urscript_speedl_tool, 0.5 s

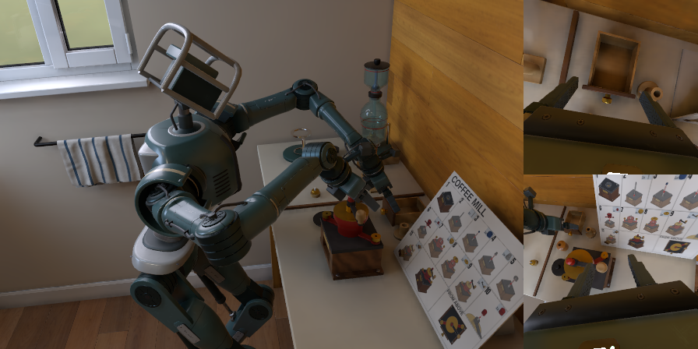R 215 649 981, 57 77 30, 47 -1 -88, 60. L 363 857 1295, 46 89 4, 9 0 -100, 110. Base. Camera 933, -3 50 87, 100 6 0

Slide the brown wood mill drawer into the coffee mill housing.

speedl(in_tool([0.000, 0.000, 0.000, 0.00, 0.00, 0.00]), a=5) # right
rq_move(116) # right
speedl(in_tool([-0.012, 0.002, 0.021, 0.00, 0.00, 0.00]), a=5) # left
rq_move(0) # left
set_base([0.000, 0.000, 0.000])
